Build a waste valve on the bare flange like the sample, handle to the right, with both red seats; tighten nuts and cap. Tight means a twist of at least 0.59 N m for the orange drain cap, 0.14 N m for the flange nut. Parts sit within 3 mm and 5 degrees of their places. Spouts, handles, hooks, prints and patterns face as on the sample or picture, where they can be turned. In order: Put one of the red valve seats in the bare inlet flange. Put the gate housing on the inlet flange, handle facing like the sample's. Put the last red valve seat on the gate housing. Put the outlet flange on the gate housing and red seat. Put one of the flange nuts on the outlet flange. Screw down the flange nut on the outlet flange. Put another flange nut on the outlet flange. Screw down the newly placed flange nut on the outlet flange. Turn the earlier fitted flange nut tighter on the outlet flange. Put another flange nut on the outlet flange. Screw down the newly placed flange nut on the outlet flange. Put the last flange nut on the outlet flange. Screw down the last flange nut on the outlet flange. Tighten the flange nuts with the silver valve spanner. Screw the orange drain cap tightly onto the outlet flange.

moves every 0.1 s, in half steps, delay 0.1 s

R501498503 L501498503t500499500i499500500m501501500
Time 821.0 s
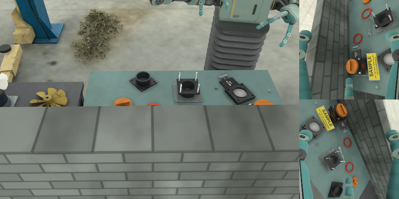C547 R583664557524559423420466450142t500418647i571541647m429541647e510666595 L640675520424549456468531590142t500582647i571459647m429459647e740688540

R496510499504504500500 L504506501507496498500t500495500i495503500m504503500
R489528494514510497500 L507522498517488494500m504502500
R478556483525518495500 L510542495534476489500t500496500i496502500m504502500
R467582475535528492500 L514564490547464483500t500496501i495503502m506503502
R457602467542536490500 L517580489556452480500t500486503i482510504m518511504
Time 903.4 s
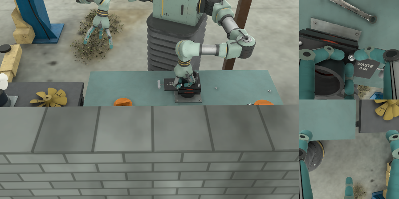C547 R429725572479594473413494548142t500418647i571541647m429541647e402689642 L543753511500600500430500429023t500519632i518491633m483490633e614694518

L463498456i498499499
L500498455
L539500487i494507497
L561498520i498502499
L541496534
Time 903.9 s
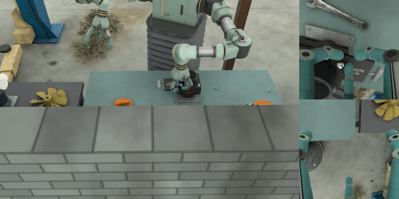C547 R429725571479594473412494548142t500418647i571541647m429541647e402689641 L541753506500600500430501429023t500519632i517490632m483490633e609693517

L512498530
L493498514
hold
hold
hold
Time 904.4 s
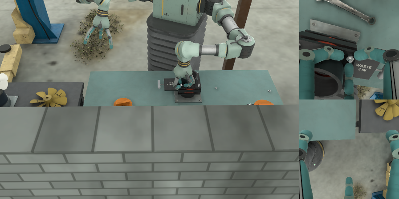C547 R429725572479594473412494548142t500418647i571541647m429541647e402689641 L543753510500600500430500429022t500519632i516490632m483490633e613694518

hold
L503496503
hold
L500498504
L499498515
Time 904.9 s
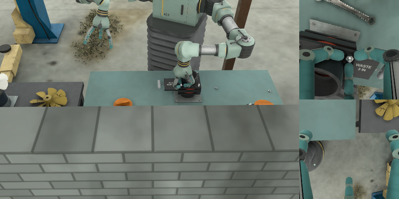C547 R429725572479594473412494548142t500418647i571541647m429541647e402689641 L543753510500600500430500429022t500519632i516490632m483490633e613694518

L492498521
L471496502
L453496476500498500500
L471496457
L501498456e494506500
